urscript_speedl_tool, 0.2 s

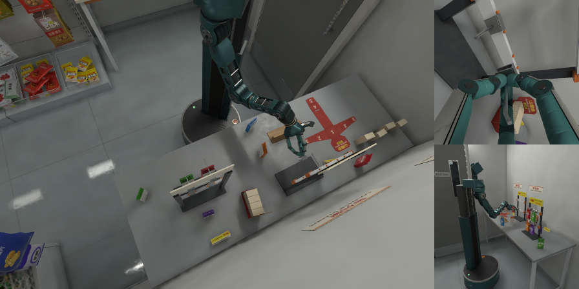R 483 1036 351, 34 35 -87, -62 -62 -49, 0, tips 0 -9 152, 7 4 152, -7 4 152. Base. Camera 1226, 6 94 35, 100 -7 0

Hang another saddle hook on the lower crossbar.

speedl(in_tool([0.053, 0.117, 0.177, 0.32, 0.00, 0.04]), a=5)
rq_move(255)
set_thumb([0.000, 0.000, 0.000])
set_index([-0.005, -0.005, -0.005])
set_middle([0.000, 0.000, 0.000])
set_base([0.000, 0.000, 0.00])
